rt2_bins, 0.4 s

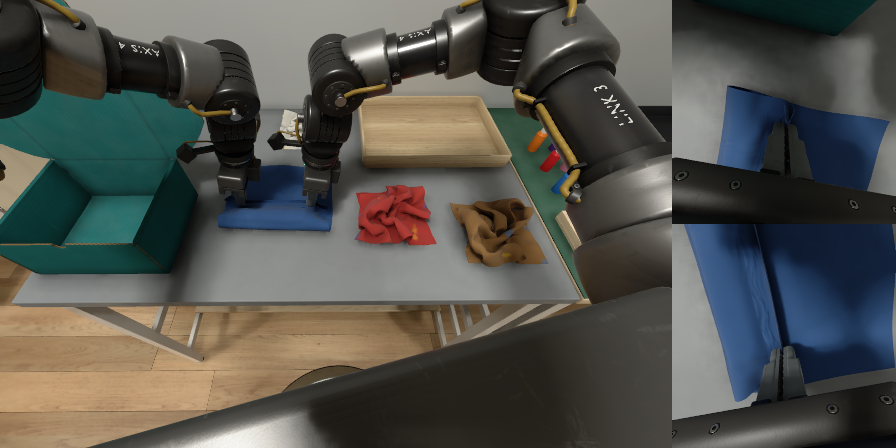R 526 -61 28, 4 19 -98, 97 -25 -1, 2. L 567 91 30, 4 18 -98, 97 -25 -1, 2. Base. Head -14 55. Camera 120 -17 512, 56 -14 -82, -24 -97 0

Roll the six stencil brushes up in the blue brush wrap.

0 129 128 127 128 128 128 247 128 128 126 128 128 128 245 128 128 128 128 128
